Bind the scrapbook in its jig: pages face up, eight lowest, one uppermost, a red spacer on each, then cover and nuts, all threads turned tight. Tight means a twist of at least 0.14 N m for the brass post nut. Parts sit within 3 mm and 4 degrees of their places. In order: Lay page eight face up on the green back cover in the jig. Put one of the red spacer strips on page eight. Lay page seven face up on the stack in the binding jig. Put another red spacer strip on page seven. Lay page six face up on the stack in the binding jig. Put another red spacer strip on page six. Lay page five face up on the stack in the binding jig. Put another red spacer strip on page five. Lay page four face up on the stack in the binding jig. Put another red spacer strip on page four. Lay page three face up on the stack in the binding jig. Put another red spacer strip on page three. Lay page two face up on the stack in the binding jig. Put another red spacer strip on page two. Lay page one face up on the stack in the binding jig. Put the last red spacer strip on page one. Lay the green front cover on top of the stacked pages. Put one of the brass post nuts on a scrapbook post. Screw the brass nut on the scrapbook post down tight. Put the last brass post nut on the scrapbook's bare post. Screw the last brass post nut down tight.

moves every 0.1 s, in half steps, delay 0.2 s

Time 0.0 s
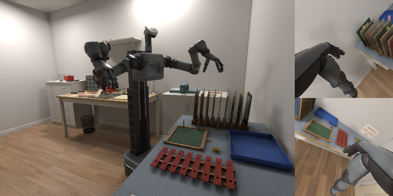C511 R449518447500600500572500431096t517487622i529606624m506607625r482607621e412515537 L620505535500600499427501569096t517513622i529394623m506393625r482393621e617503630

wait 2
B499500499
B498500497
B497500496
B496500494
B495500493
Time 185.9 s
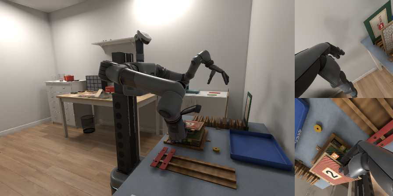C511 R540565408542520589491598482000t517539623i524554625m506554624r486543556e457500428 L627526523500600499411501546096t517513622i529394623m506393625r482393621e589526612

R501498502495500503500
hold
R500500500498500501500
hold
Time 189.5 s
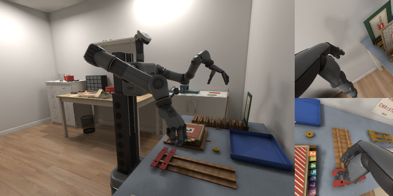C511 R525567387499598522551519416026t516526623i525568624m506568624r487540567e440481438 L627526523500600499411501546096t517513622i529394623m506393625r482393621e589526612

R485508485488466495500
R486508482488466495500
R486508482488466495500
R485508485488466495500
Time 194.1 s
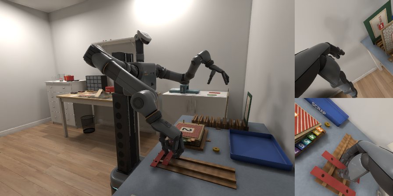C511 R521574379500600501591501459016t517530623i525563624m506562625r487540562e439482437 L627526523500600499411501546096t517513622i529394623m506393625r482393621e589526612

R545464583500464500500r500501498
R547482591502462499500
R548494592502462499500
R551498595502460499500r500501498
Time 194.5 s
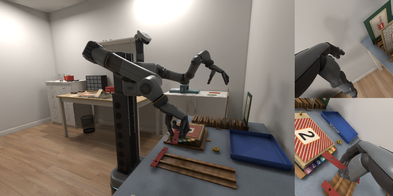C511 R530562396499600500599501486016t517530623i525563624m506561625r487541558e438478440 L627526523500600499411501546096t517513622i529394623m506393625r482393621e589526612

R548500592500460500500
R545500587500462500500
R541498580502462499500
R538498573502462499500
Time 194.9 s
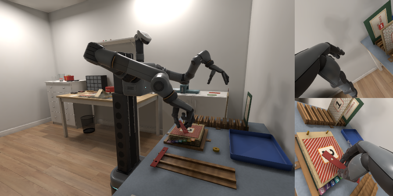C511 R541562416500600500599500515016t517530623i525563624m506561625r487542557e441481437 L627526523500600499411501546096t517513622i529394623m506393625r482393621e589526612

R536500569502462499500
R534500566500462500500e537520481
R531500560500462500500
R530498554502462499500
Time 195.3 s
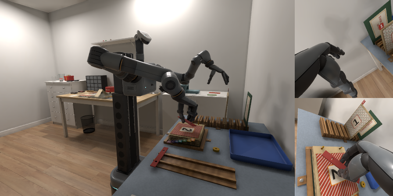C511 R550562432500600500591500542016t517530623i525563624m506561625r487542556e447486433 L627526523500600499411501546096t517513622i529394623m506393625r482393621e589526612

R523500544502462499500
R520498539500462500500
R519500537500462500500
R518502536502464499500
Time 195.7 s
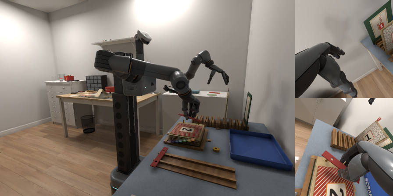C511 R556562443500600500575500566016t517530623i525563624m506561625r487542556e456491429 L627526523500600499411501546096t517513622i529394623m506393625r482393621e589526612

R516506530502464499500
R513508525500466500500
R508508516500474500500
R505506509500484500500
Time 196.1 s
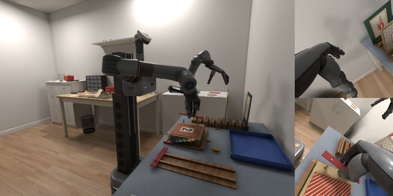C511 R559563450500600501554499584016t517530623i525563624m506561625r487542556e464496427 L627526523500600499411501546096t517513622i529394623m506393625r482393621e589526612

hold
hold
hold
R499500498498500501500
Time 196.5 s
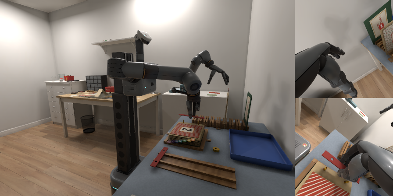C511 R560564452500600501545499589016t517530623i525563624m506561625r487542556e467498427 L627526523500600499411501546096t517513622i529394623m506393625r482393621e589526612

R498502496496498502500
R498504496494496501500
R499506494494496501500
R497506495494496501500t502512496r500501500
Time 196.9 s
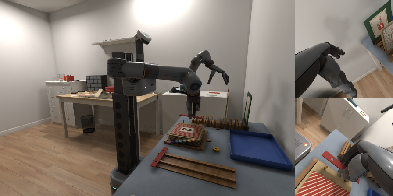C511 R560564451499600498544502590016t517530623i525563624m506561625r487542556e467498427 L627526523500600499411501546096t517513622i529394623m506393625r482393621e589526612

R496506493492498502500
R496506493493498504500
R497506495493496504500
R497508495494496501500
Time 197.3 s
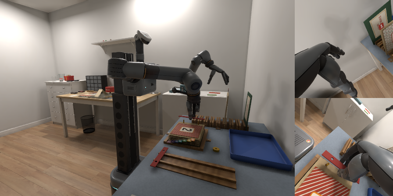C511 R559566449498600493542507591016t518530623i525563624m506561625r486543556e467498427 L627526523500600499411501546096t517513622i529394623m506393625r482393621e589526612

R497508495494496501500
R498508496
R499508498496498502500
R499510498
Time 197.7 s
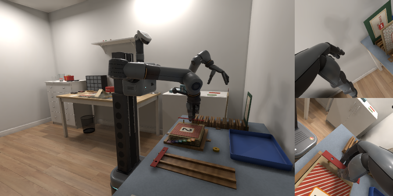C511 R559567448497599489539511591016t518530623i525563624m506561625r486543556e468498427 L627526523500600499411501546096t517513622i529394623m506393625r482393621e589526612

R500510500
R500510500
R500508500
R500508500
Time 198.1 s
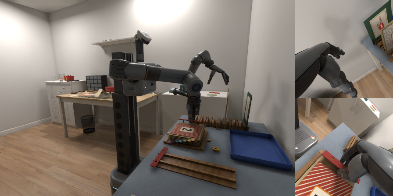C511 R559570448496599488539513591016t518530623i525563624m506561625r486543556e469499427 L627526523500600499411501546096t517513622i529394623m506393625r482393621e589526612

R500506500
hold
hold
R500500500
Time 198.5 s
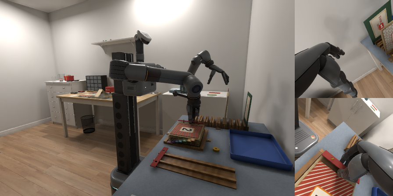C511 R559571448496599488539513591016t518530623i525563624m506561625r486543556e469500427 L627526523500600499411501546096t517513622i529394623m506393625r482393621e589526612

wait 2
Rt500506499i500497499m500497499
Rt500501500i500499500m500500501
Rt500499500i500501500m500501500
Rt500499500i500502500m500502500
Rt500498500i500503500m500502499
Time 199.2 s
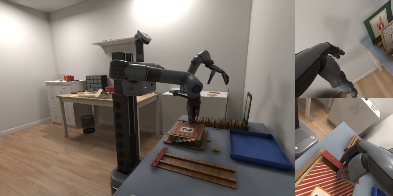C511 R559571448496599488539513591018t517529623i525563625m506562625r486543556e469500427 L627526523500600499411501546096t517513622i529394623m506393625r482393621e589526612

Rt500498500i500503500m500503500
Rt500497500i500503500m500503500
Rt500499500m500504500r500498504
Rt500499500r500499505
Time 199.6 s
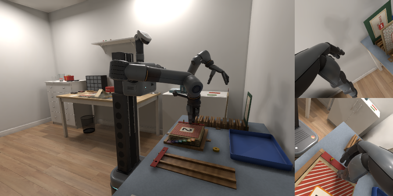C511 R559571448496599488539513591023t517527623i525566624m506565625r486543556e469500427 L627526523500600499411501546096t517513622i529394623m506393625r482393621e589526612

Ri500501500r500500506
Rm500501500r500499506
hold
Rr500499503
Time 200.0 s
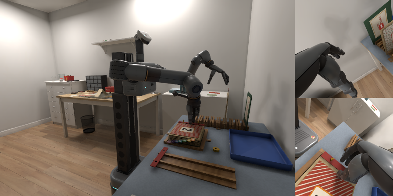C511 R559571448496599488539513591026t517526623i525568624m506568625r487542563e469500427 L627526523500600499411501546096t517513622i529394623m506393625r482393621e589526612

Rr500500502
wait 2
R500490500499502498500
R500474500499504498500
R498458501500510500500t500504500i500496500m500495500e488476502
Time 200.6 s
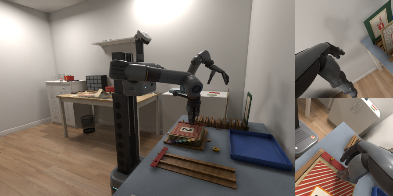C511 R559571448496599488539513591027t517526623i525568624m506568625r487541567e469499427 L627526523500600499411501546096t517513622i529394623m506393625r482393621e589526612

R498450501500520500500e479466504
R500448500501530497500i500496500e473472505
R500450500501534497500t500502500i500499500e470472507
R500450500501536497500t500506498i500497499m500497498r500500498e468472508
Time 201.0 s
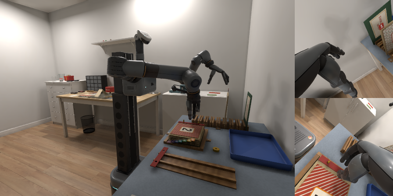C511 R559563448496599488546513588021t517528623i525566625m506565625r487541567e466495427 L627526523500600499411501546096t517513622i529394623m506393625r482393621e589526612

R500448500503538496500t499499500i500500501m500499500r500499500
R500448500503538496500t500503499i500498499m500497499r500500499
R500448500501536497500t500506499i500496499m500496499r500500497
R500450500501536497500t500499500i500499499m500501500r500500501
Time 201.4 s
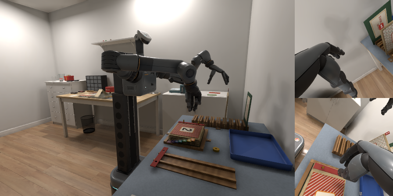C511 R559551448495599490571510570015t517531623i525564625m506562624r487540566e458488429 L627526523500600499411501546096t517513622i529394623m506393625r482393621e589526612

R500450500501538497500t500501500i500498500m500499500r500500501
R500450500503538496500t500496501i500502501m500503501r500500502
R500450500503536496500t500497501i500502501r500500501
R508448503501536497500
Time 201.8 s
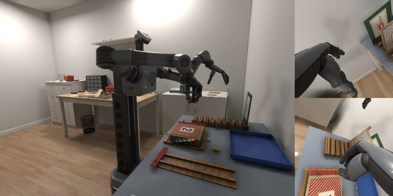C511 R559540448495600493588508548011t517533622i525561624m506561624r487540566e452484432 L627526523500600499411501546096t517513622i529394623m506393625r482393621e589526612

R519448506501538497500
R537450510501538497500
R553456515501536497500
R569466521501536497500
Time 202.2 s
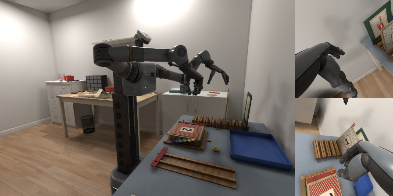C511 R561530448496600495597505525016t517531623i525563625m506563624r487540567e451482433 L627526523500600499411501546096t517513622i529394623m506393625r482393621e589526612

R583482525501534497500
R595494527503534496500e605518491
R601502529502534495500
R601506531500534496500
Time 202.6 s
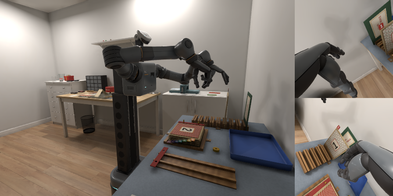C511 R577522453497600497600503496016t517530623i525563625m506563624r487540567e472487428 L627526523500600499411501546096t517513622i529394623m506393625r482393621e589526612

R600508532501534497500
R599508530500532496500
R595508527500530496500
R577508523501526497500
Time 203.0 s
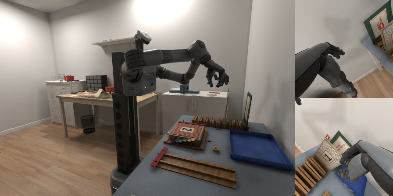C511 R599523459498600499596501471016t517530623i525563625m506563624r487540567e496490432 L627526523500600499411501546096t517513622i529394623m506393625r482393621e589526612

R556506516499518498500
R531504507499510498500
R510500502
hold
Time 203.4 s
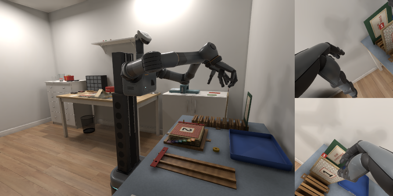C511 R614524464499600499590500457016t517530623i525563625m506563624r487540567e509491438 L627527523500600499411501546096t517513622i529394623m506393625r482393621e589526612

hold
hold
R500512500
R501524497
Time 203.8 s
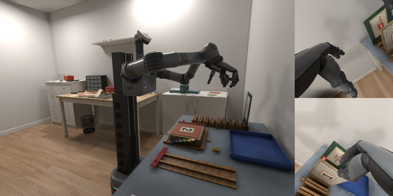C511 R615524464500600499589500455016t517530623i525563625m506563624r487540567e510491439 L627526523500600499411501546096t517513622i529394623m506393625r482393621e589526612

R500534496502500499500
R501534497t500502500i500497500m500498500
R499534498t500504500i500495500m500496500e499508498
R498530501t500504500m500496500
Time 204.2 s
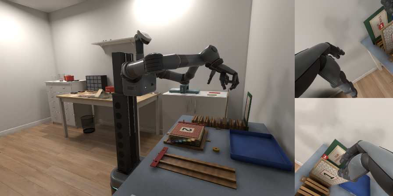C511 R615529463500600500589500455016t517530623i525563625m506563624r487540567e509493438 L627526523500600499411501546096t517513622i529394623m506393625r482393621e589526612

R498524501t500504500i500495500m500496500
R498520501t500503500i500495500m500496500
R496514502t500503500i500495500m500496500
R498508501t500504500i500495500m500495500
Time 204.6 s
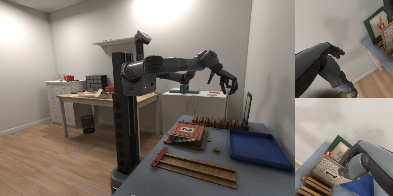C511 R615536463500600500589500455006t517535623i524557625m506558624r487540567e509496437 L627526523500600499411501546096t517513622i529394623m506393625r482393621e589526612

R500504500t500499500i500499499m500495500
R499500498t500505498i500496498m500499499
R497484495t502516495i499492497m500496497r500500497
R495464487t503525490i499489496m500492495
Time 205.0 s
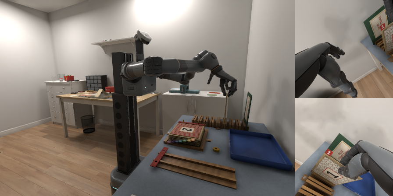C511 R615537463501600500589499455003t517535624i524554625m506554625r487540567e509496437 L627526523500600499411501546096t517513622i529394623m506393625r482393621e589526612

R488446472t503525489i499487494m500490494r500500497
R478440457t503524490i499485494m500488494r500500497
R469440440r500500497
R462446423m500489494r500500497e451474480
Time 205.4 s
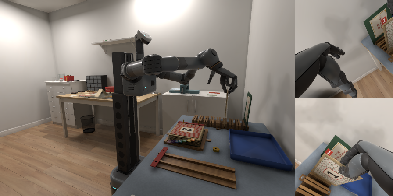C511 R613529459500600500589500455000t517538623i524554625m506554624r487540564e505493436 L627527523500600499411501546096t517513622i529394623m506393625r482393621e589526612

R457462412r500500497e442478478
R453478409501502502500e442490480
R450494409504504503500r500501497e439494482
R448504417508506503500
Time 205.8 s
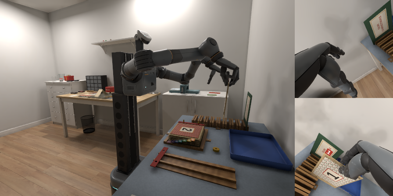C511 R604520442500600500589500455000t517538623i524553625m506554624r487540560e493489431 L627527523500600499411501546096t517513622i529394623m506393625r482393621e589526612

R442516431514514506500
R438520446520520508500r500501499
R439520457525522509500
R440518461528524510500
